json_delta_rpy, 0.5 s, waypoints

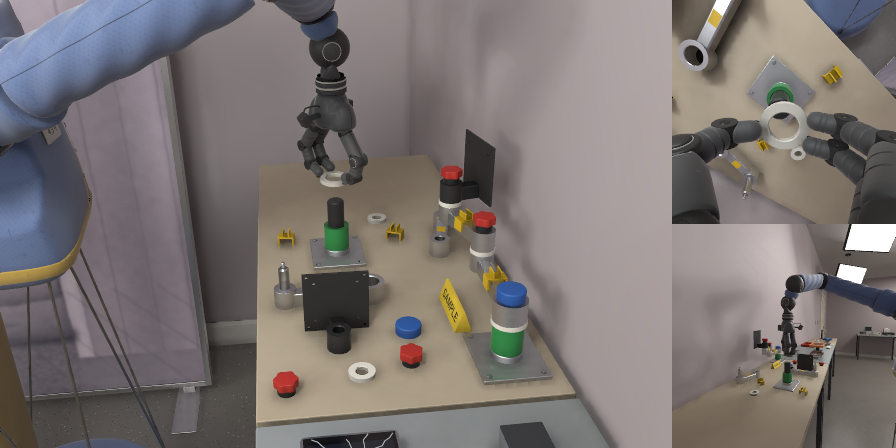R 681 -53 173, 1 1 -100, -50 87 1, 46, tips 0 -36 160, 15 33 161, -15 32 160. Base. Camera 446 -1354 712, 16 88 -44, 98 -19 -3

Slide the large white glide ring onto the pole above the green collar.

{"arm": {"position": {"x": -1.8, "y": -9.7, "z": -35.3}, "rotation": {"roll": -0.3, "pitch": 0.3, "yaw": 0.0}, "grip": 0.21, "thumb": {"thumb_x": 0.0, "thumb_y": 9.1, "thumb_z": -4.0}, "index": {"index_x": 0.0, "index_y": -7.9, "index_z": -2.9}, "middle": {"middle_x": 0.0, "middle_y": -6.9, "middle_z": -2.8}}, "base": {"forward": -0.7, "left": 0.0, "turn_left": -0.1}}
